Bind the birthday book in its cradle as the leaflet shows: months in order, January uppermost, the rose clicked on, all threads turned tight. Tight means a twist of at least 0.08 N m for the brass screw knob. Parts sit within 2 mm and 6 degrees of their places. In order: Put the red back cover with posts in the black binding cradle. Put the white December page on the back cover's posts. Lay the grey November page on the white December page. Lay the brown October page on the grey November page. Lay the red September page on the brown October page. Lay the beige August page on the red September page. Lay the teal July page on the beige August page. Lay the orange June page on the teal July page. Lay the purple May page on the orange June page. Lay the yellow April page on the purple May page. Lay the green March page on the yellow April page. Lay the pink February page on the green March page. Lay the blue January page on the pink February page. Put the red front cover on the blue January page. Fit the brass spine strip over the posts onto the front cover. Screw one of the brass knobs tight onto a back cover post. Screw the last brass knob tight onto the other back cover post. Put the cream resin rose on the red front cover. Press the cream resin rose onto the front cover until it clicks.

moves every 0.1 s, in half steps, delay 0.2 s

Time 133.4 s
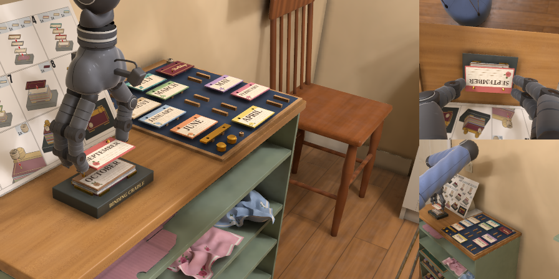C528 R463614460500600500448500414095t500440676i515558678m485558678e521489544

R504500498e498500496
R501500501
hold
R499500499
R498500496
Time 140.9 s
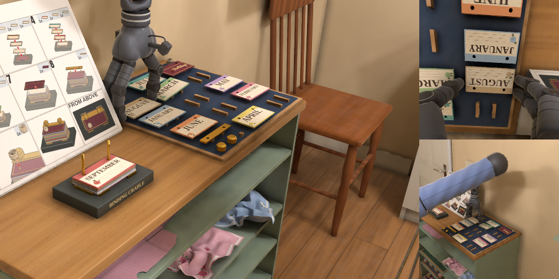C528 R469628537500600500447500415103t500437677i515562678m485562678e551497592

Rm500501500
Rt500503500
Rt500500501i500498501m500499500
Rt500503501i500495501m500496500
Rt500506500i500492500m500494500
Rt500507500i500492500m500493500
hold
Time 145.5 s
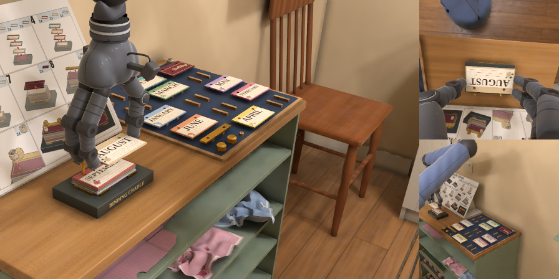C528 R468610457500600500448500415096t500441677i515559678m485559678e523485543

R485502508
R490504505
R494506503
R497504500
R499504499
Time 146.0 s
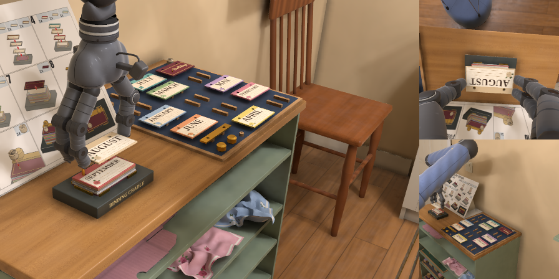C528 R463612460500600500448500415096t500441677i515559678m485559678e522486543

R500504497
R503504497
R501504499
R501504499
R500502497
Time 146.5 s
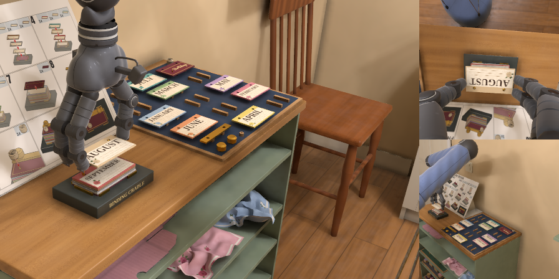C528 R463613461500600500448500415096t500441677i515559678m485559678e522488543

R501500496
R501500496
R503500497
R503500500
hold
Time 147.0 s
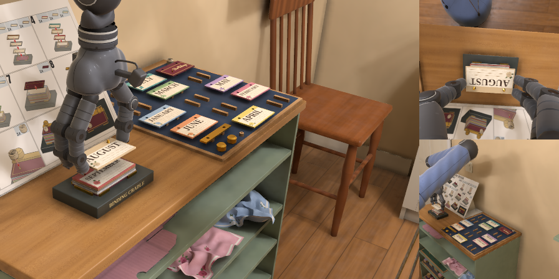C528 R463614460500600500448500415096t500441677i515559678m485559678e521488543

R500500500
R499500499
R500502497
hold
R503500497
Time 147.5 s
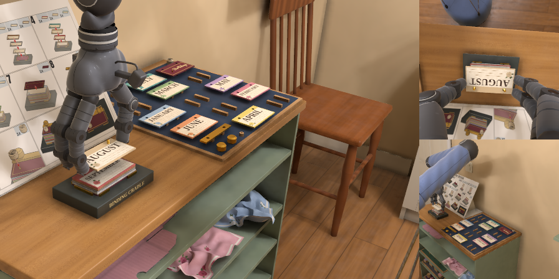C528 R463615461500600500448500415096t500441677i515559678m485559678e521489544

R503500497
hold
hold
hold
R501504499
R501512499e496508499
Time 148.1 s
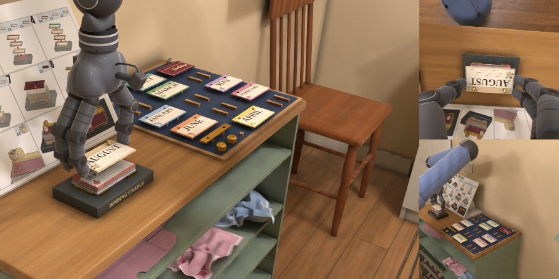C528 R463616461500600500448500415096t500441677i515559678m485559678e521489544

R501522499e491514498
R501528496e490520499
R503526497e492522500
R501518499t500506499i500495500m500496500e494516500
Rt500502500i500498500m500499500
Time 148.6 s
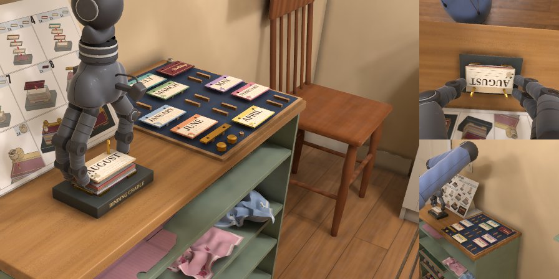C528 R463621460500600500448500415096t500441677i515559678m485559678e520491543

R501500499t500499500i500501500m500501500
Rt500498500i500502500m500502500
Rt500497500i500503500m500503500
Ri500503500m500503500
Rt500498500i500502500m500502500
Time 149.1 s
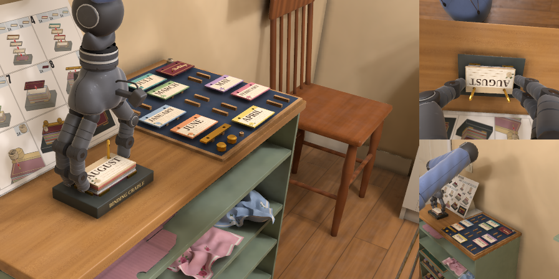C528 R463623461500600500448500415100t500439677i515561678m485562678e519493543

Rt500498500
hold
hold
Rt500499500
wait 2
R500486497
R500468497
R503442500
R507426507e523458510
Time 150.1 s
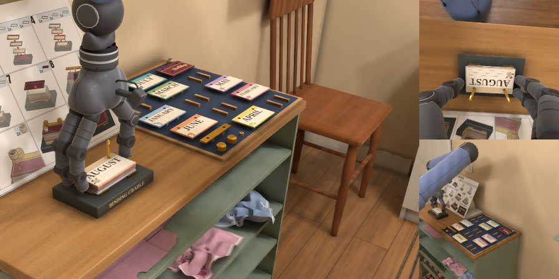C528 R463622461500600500448500415105t500436677i515563678m485563678e520493543

R522438536e533462535
R536464568e540476566
R546488590e545490584
R549498595e548498587
R550504594e551502584
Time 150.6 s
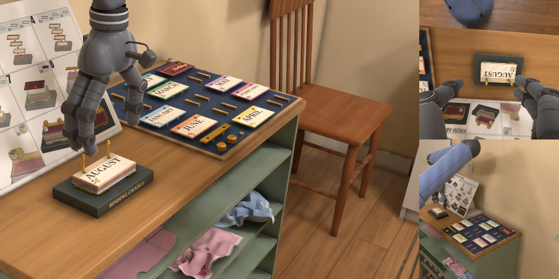C528 R467608468499600500448500415105t500436677i515563678m485563678e528483551

R550504591e552502579
R550504591e555502579
R549502592e559504578
R547504594e562504575
R549504592e565508575
